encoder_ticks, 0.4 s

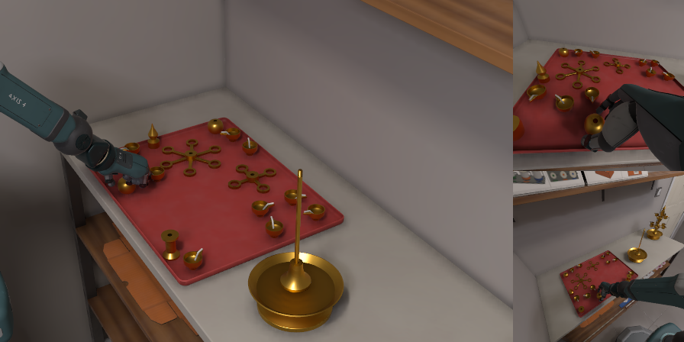R joints -12 -1 140 3 49, 470 127 27, 8 48 -87, 89 -42 -16, 32, tips 16 14 124, 15 79 126, 6 43 74. Torso joints 491. Base. Camera -29 -1129 930, 46 70 -55, 83 -55 0
1907,2041,3640,2081,2610,32,16,14,124,15,79,126,6,43,74,491,0,0,2048

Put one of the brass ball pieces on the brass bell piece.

1906,2041,3640,2082,2611,13,16,27,124,15,67,126,6,44,74,491,0,0,2048
